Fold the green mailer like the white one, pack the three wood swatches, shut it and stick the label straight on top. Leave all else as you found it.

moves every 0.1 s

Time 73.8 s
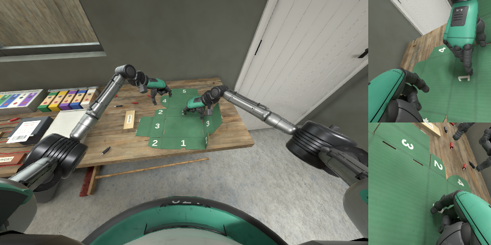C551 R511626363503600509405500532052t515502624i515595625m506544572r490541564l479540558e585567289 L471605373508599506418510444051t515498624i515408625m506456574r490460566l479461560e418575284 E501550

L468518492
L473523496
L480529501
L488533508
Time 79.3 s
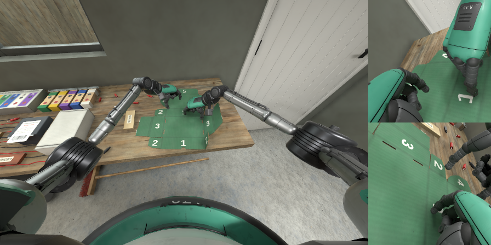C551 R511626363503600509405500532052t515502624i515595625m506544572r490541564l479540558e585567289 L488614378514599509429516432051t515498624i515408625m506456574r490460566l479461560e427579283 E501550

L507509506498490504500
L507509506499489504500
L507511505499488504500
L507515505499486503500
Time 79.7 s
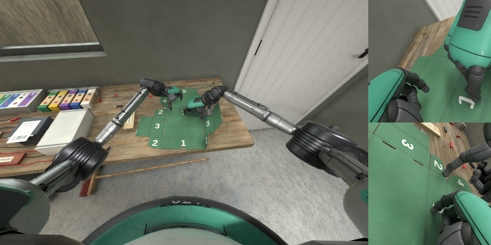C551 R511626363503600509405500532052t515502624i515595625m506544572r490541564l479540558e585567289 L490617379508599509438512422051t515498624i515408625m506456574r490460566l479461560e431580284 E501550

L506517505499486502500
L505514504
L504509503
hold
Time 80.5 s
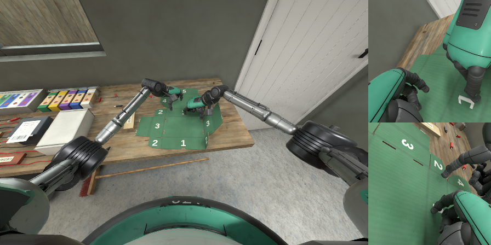C551 R511626363503600509405500532052t515502624i515595625m506544572r490541564l479540558e585567289 L490617379506599509437511423051t515498624i515408625m506456574r490460566l479461560e430579284 E501550

L492493499499514500500
L492494500499513500500
L490496500499513500500
L486497499499514500500
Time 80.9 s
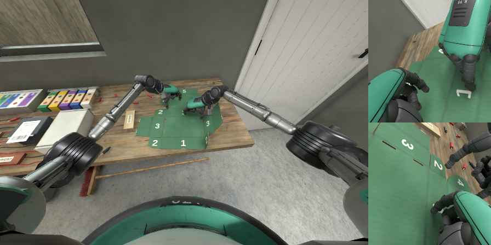C551 R511626363503600509405500532052t515502624i515595625m506544572r490541564l479540558e585567289 L486614377508599507424510436051t515498624i515408625m506456574r490460566l479461560e427577286 E501550

L483499499499513500500
L482502500
L486503502
L492503503
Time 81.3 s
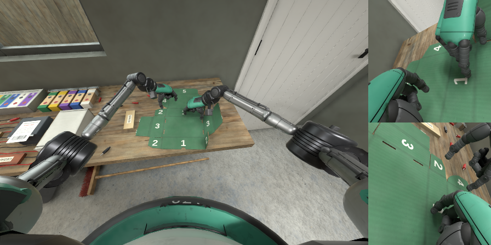C551 R511626363503600509405500532052t515502624i515595625m506544572r490541564l479540558e585567289 L480614376508599506418510444051t515498624i515408625m506456574r490460566l479461560e424575286 E501550

hold
hold
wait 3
L500503504
L500503505
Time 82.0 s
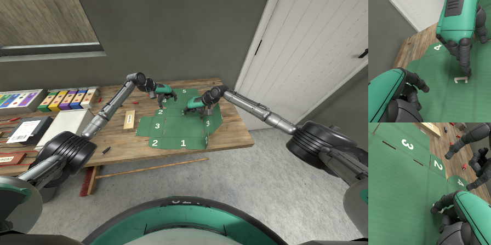C551 R511626363503600509405500532052t515502624i515595625m506544572r490541564l479540558e585567289 L480614377508599506418510443051t515498624i515408625m506456574r490460566l479461560e424575286 E501550

hold
hold
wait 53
L500496502t500497498i500507493
L497491502t500493493i500512485
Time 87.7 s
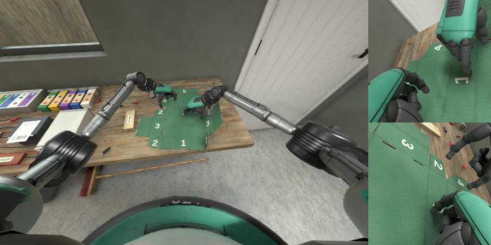C551 R511626363503600509405500532052t515502624i515595625m506544572r490541564l479540558e585567289 L479613377508599506418510443046t515496624i515413622m506456574r490460566l479461560e424575286 E501550

L488493502t501488484i501511484
L479501501t501488492i501503501l500500499
L473508500t500485495i501511500m500500497r500499498l500500498
L473512500t499500495i500501496m500500499r500500501l500501500
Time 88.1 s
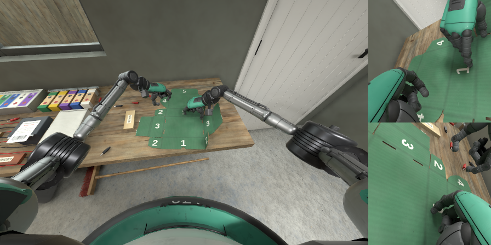C551 R511626363503600509405500532052t515502624i515595625m506544572r490541564l479540558e585567289 L471613376508599506418510443024t516480613i516425615m506456573r490460565l479460559e420575284 E501550

L473513500t500496497i501506495m500500499r500500499l500500499
L475513500t501488495i502511495m500500498r500500498l500500498
L479511500t500503500i500497500m500500501r500500501l500500501
L485508501t500506497i499494497m500500502
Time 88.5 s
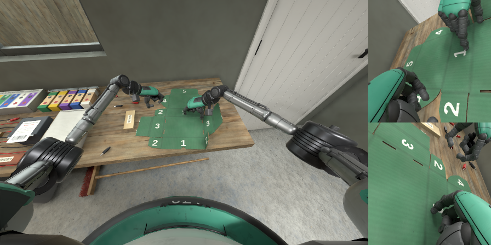C551 R511626363503600509405500532052t515502624i515595625m506544572r490541564l479540558e585567289 L462617375508599506418510443015t516474609i517432609m506456572r490460564l478461558e416575281 E501550

L492505502t500511499i499489499r500500502
hold
hold
hold
L500514502
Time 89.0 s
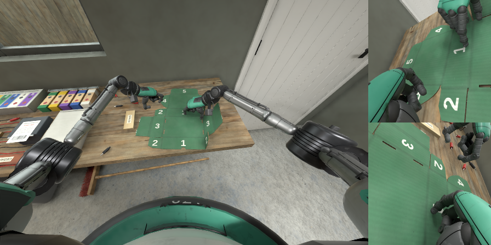C551 R511626363503600509405500532052t515502624i515595625m506544572r490541564l479540558e585567289 L460618375508599506418510443031t516485608i516421608m506456574r490460566l478461560e415576281 E501550

L500525502
L500531502
L501526503
L501520503
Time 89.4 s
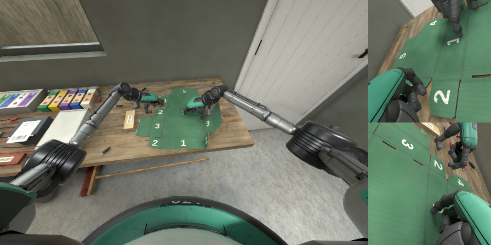C551 R511626363503600509405500532052t515502624i515595625m506544572r490541564l479540558e585567289 L460627375508599506418510443031t516485608i516421608m506456574r490460566l478461560e418577280 E501550

L500514503
L500508502
L500505502
hold
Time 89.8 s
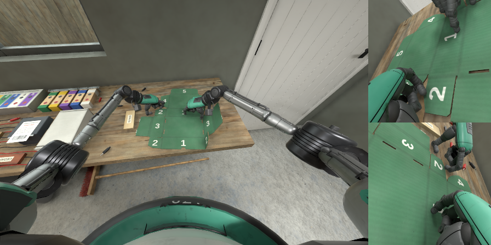C551 R511626363503600509405500532052t515502624i514595625m506544572r490541564l479540558e585567289 L460630375508599506418510443031t516484607i516421608m506456574r490460566l478461560e419578281 E501550

hold
R505519499 L505504503t500501501
R505520500 L510504504
L512504503500501499500t500501501
L509505503t500501501
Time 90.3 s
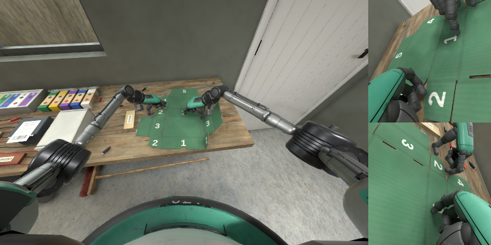C551 R511626364503600509405500532052t515502624i514595625m506544572r490541564l479540558e585567289 L463630376508599506418510444031t515485607i516421608m506456574r490460566l478461560e420578282 E501550

L506504503
L505504503500500499500
L504501502502500492500t501501501
R505520499 L503498502505500485500
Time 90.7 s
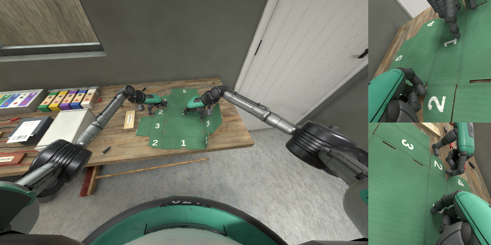C551 R511626364503600509405500532052t515501624i515594625m506544572r490541564l479540558e585567289 L465630376512599508418514444032t514486608i516421608m506456574r490460566l478461560e420579281 E501550

L501496501507501481500
L501494501507501481500t503499500
L501492501507502480500
L502490501507502480500
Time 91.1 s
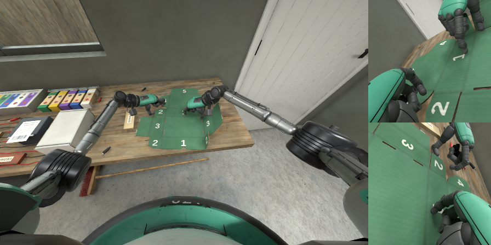C551 R511626363503600509405500532053t515501624i514594625m506544572r490541564l479540558e585567289 L465626376536592517424540448033t514487609i516421608m506456574r490460566l478461560e420583276 E501550

L503488501507503481500t504498499
L505487501506503483500
L509486501504502488500t504498499
L513488502
